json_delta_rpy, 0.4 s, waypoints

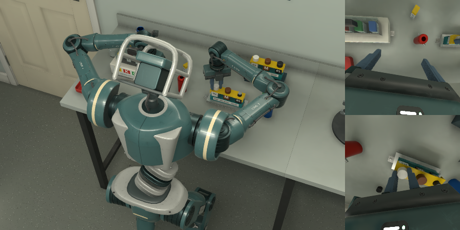R 444 -94 937, -1 1 -100, 54 -84 -1, 26. L 382 158 1030, 30 -6 -95, -21 -98 0, 110. Base. Camera -885 -514 2424, 57 28 -77, 38 -92 -5

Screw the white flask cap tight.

{"right": {"position": {"x": 0.8, "y": 0.1, "z": -1.1}, "rotation": {"roll": -0.2, "pitch": -0.1, "yaw": -53.5}, "grip": 0.18}, "left": {"position": {"x": 0.3, "y": -0.1, "z": 0.0}}, "base": {"forward": 0.1, "left": 0.0, "turn_left": 0.0}}
